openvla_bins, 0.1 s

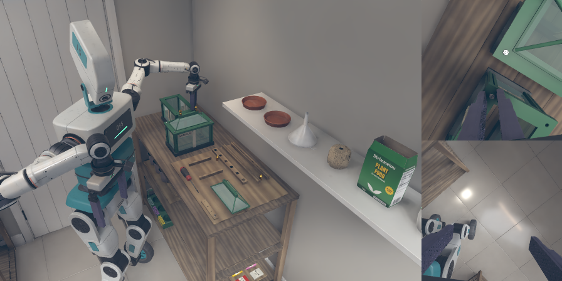R -331 231 1118, 0 83 56, -32 53 -79, 128. L -109 -209 2070, -5 84 54, -36 49 -79, 18. Base. Camera 1159, 0 -83 -56

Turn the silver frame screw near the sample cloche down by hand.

128 128 128 128 128 128 255 128 128 128 130 92 105 35 128 128 128
